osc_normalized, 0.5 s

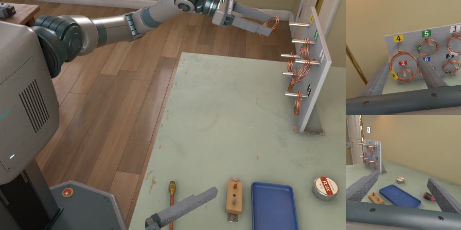R 643 -86 181, 59 80 -7, 80 -59 -6, 128. L 587 583 209, 95 15 -26, 15 -99 -1, 73. Camera 638 -363 685, -26 68 -69, 94 35 0

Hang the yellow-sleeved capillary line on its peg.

[0.000, 0.000, 0.000, 0.000, 0.000, 0.000, -1.00, 0.007, 0.006, 0.008, 0.005, -0.004, 0.013, -0.09]
